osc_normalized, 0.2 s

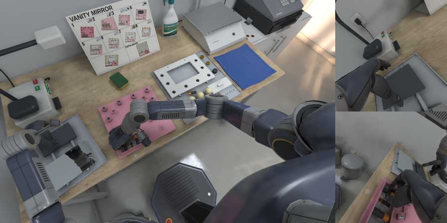R 382 185 912, -1 0 -100, -2 100 0, 6, tips 15 32 124, 16 60 125, 7 46 62, -10 43 55, -22 42 50. L 572 437 941, 0 -1 -100, -98 -18 0, 96, tips 15 12 123, 21 -106 124, 4 -106 125, -13 -107 122, -28 -104 102. Base. Camera 153 118 1611, 37 -24 -90, -49 -87 3

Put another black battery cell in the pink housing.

[-0.005, -0.012, 0.017, 0.004, -0.005, -0.014, 0.85, 0.000, 0.000, 0.000, -0.002, 0.006, 0.006, 0.000, 0.000, 0.000, 0.000, 0.000, 0.000, 0.000, 0.000, 0.000, 0.000, 0.000, 0.000, 0.000, 0.000, 0.000, -1.00, 0.000, 0.000, 0.000, 0.000, 0.000, 0.000, 0.000, 0.000, 0.000, 0.000, 0.000, 0.000, 0.000, 0.000, 0.000, 0.000, 0.000, 0.000]
